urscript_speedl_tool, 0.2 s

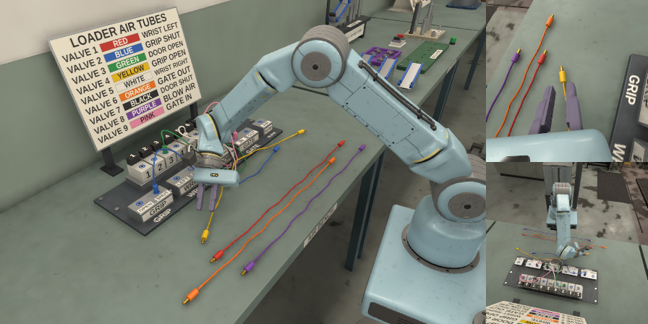R -114 561 638, -13 61 -78, -98 1 17, 18. Base. Camera 1472, -2 57 82, 100 3 0

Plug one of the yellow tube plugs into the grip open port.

speedl(in_tool([-0.012, -0.001, 0.025, -0.04, 0.04, -0.01]), a=5)
rq_move(190)
set_base([0.000, 0.000, 0.00])
